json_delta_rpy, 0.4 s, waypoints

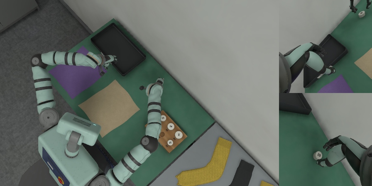R 744 13 45, 0 0 -100, 94 35 0, 42, tips 12 12 104, 18 66 105, 3 67 105. L 603 284 115, 0 0 -100, -100 0 0, 50, tips 13 -8 105, 18 -70 105, 3 -71 105. Base. Camera 284 -317 1555, 22 23 -95, 75 -66 1

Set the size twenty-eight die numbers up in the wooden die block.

{"right": {"position": {"x": 1.4, "y": 1.0, "z": -19.0}, "grip": 0.37, "thumb": {"thumb_x": 0.0, "thumb_y": 9.0, "thumb_z": 0.0}, "index": {"index_x": 0.0, "index_y": -8.0, "index_z": 0.0}, "middle": {"middle_x": 1.0, "middle_y": -8.0, "middle_z": 0.0}}, "left": {"position": {"x": 0.1, "y": 0.3, "z": -0.2}, "grip": 0.63, "thumb": {"thumb_x": 0.1, "thumb_y": -0.2, "thumb_z": 0.0}, "index": {"index_x": -0.1, "index_y": 0.6, "index_z": 0.0}, "middle": {"middle_x": 0.0, "middle_y": -0.2, "middle_z": 0.0}}, "base": {"forward": 0.0, "left": 0.2, "turn_left": 0.0}}
